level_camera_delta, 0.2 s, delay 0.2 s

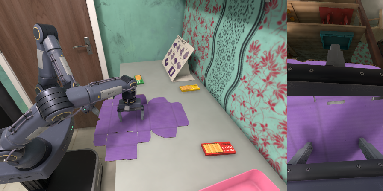R -91 587 609, 0 100 0, -100 0 -7, 107. L -300 622 691, 47 88 3, -7 0 100, 0. Base. Camera 1402, -3 58 81, 100 4 0

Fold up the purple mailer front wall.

R500507500500500501501 L522445503500500500500 B500500500
